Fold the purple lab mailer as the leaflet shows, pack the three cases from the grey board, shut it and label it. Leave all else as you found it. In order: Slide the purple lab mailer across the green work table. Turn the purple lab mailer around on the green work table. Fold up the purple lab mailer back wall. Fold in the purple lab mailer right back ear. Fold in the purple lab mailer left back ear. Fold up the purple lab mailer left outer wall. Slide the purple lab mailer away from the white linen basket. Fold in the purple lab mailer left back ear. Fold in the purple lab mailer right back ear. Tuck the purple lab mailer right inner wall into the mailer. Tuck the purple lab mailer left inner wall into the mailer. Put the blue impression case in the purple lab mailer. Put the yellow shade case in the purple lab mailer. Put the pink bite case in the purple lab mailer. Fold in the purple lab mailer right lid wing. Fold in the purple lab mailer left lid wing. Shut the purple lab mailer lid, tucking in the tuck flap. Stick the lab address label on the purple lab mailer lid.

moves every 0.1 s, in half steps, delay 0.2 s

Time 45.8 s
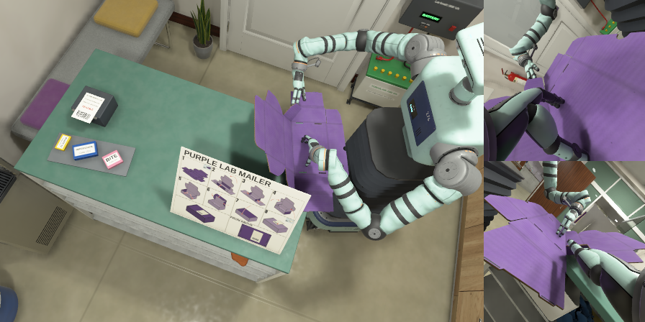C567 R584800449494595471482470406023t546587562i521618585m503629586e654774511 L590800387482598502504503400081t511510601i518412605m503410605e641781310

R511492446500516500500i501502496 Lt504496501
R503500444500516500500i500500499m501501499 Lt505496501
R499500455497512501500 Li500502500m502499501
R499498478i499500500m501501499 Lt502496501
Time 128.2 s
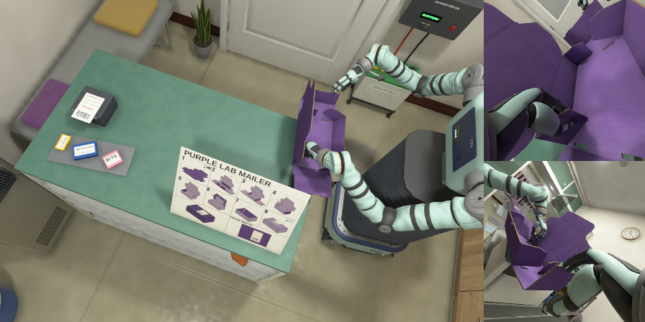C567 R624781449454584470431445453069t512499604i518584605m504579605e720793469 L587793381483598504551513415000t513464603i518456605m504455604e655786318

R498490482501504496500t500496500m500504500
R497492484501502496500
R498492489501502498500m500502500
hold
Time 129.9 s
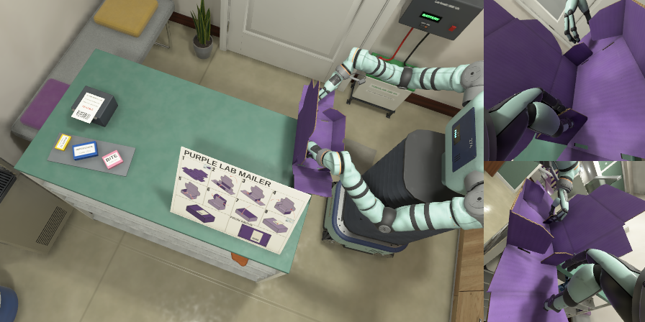C567 R605793444471596495432476431061t512505606i518577607m504580605e698784471 L587793382483598504551513415000t513464603i518456606m504455604e655785318

R504502476t501512500i500492500m500494500e500508487
R504498476t501517500i500489501m500493500
R504498478t500492499i500505499m500503500
R502500484
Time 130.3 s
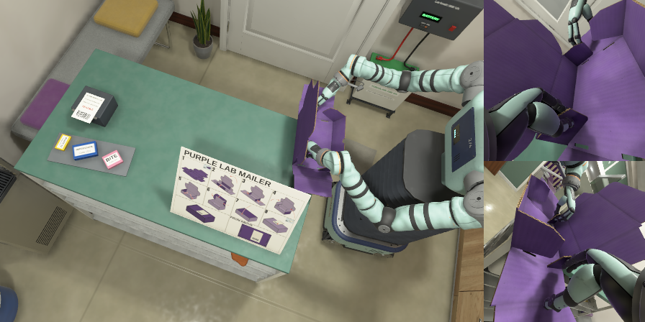C567 R606794439471595495431475431045t513515606i518570607m504575605e698786468 L587793381483598504551512415000t513464603i518456606m504455604e655785318

R502500488i500512498
Ri500507499
Ri501505499
hold
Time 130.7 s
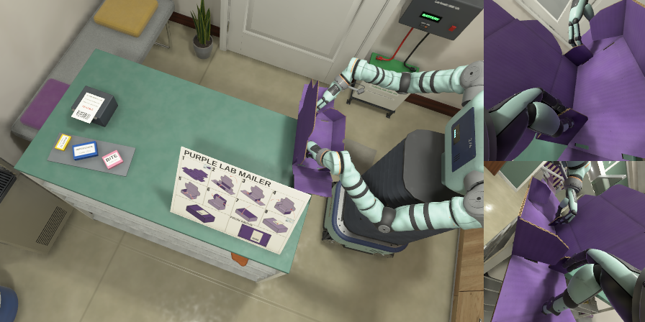C567 R606794437471596495431475431068t512499605i517580605m504581605e698787467 L587793381483598504551512415000t513464603i518456606m504455604e655785318

Ri501503499
hold
L501508498
L501512498
L503514499
R499498497 L503518499
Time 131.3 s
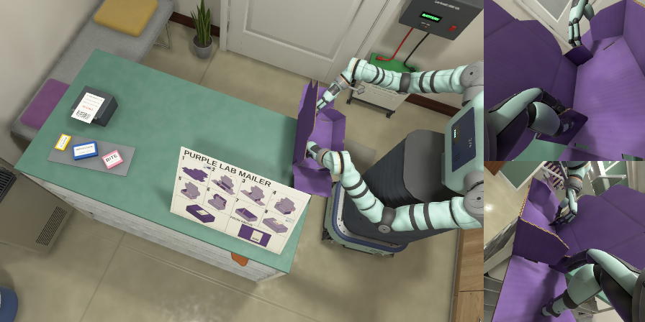C567 R606794437471596495431475431070t513498605i518581605m504581605e698787467 L587793381483598504551513415000t513464603i518456606m504455604e655785318

hold
hold
R501496504
R507492515
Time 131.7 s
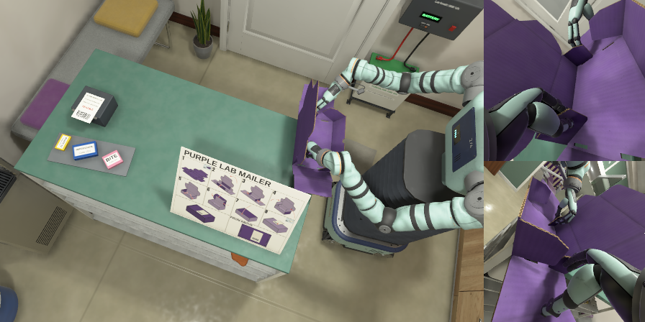C567 R606794437471595495431475432070t513498605i518581605m504581605e698787467 L587793381483598504551513415000t513464603i518456605m504455604e655785318

R523484530492498504500i500500501
R543480541483498507500i500498501
R560478545475496510500e565512519
R569478544470494513500e577518511
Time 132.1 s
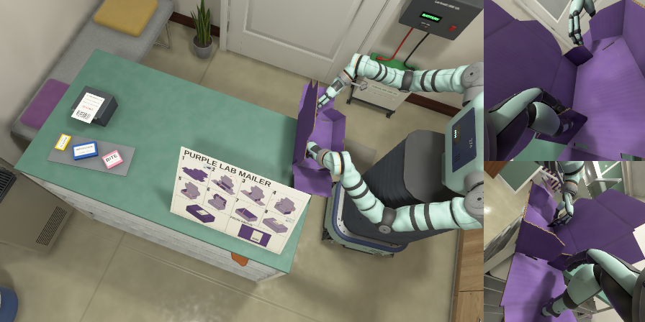C567 R611791443468594489433469433071t513498605i518583605m504581605e704787471 L587793381483598505551513415000t513464603i518456606m504455604e655785318

R567490537469496516500i500499500
R559504530470496519500
R551516523472496520500
R545524516471496521500
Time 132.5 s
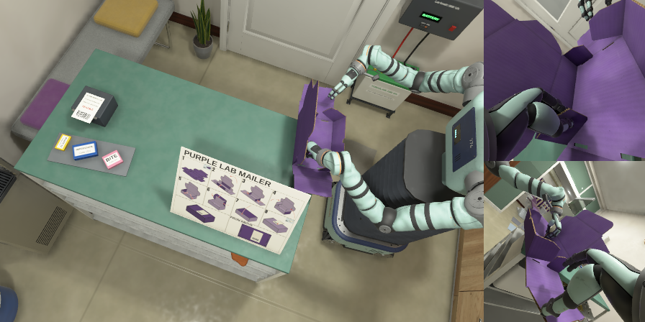C567 R625789451458584467440447440070t513498605i518581606m504581605e721791471 L587793381483598504551513415000t513464603i518456605m504455604e655785318

R540530514471498521500
R536534513473500522500
R532538512474502525500
R526540511477504523500
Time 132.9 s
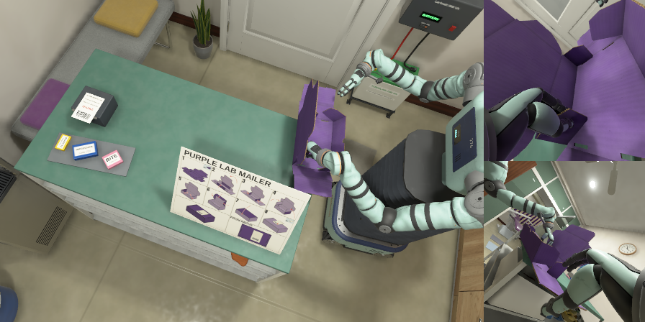C567 R634795454446567449452426453070t513498605i518581606m504581605e732797462 L587793381483598504551513415000t513464603i518456606m504455604e655785318

R518540509479504522500
R511534504482506519500
R506520502490504509500
hold
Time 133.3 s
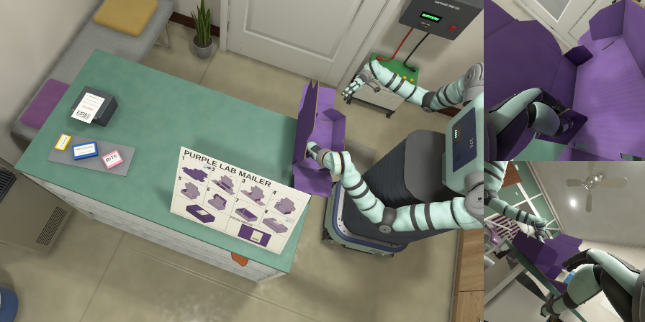C567 R639803456433547442465412469070t513498605i518581606m504581605e734800452 L587793381483598504551513415000t513464603i518456605m504455604e655785318

hold
R498498499500500500500
hold
R497502501499500502500
R493528508492504510500
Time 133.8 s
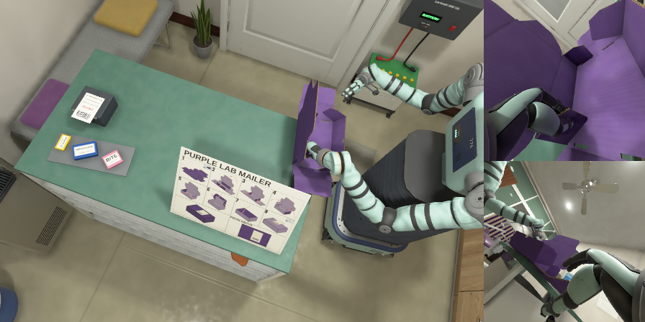C567 R639804456433545442466411470070t513498605i518581606m504581605e734801452 L587793381483598504551513415000t513464603i518456605m504455604e655785318

R484550515485510518500
R474544514488512517500
R467526509493510508500
R462512510497506503500
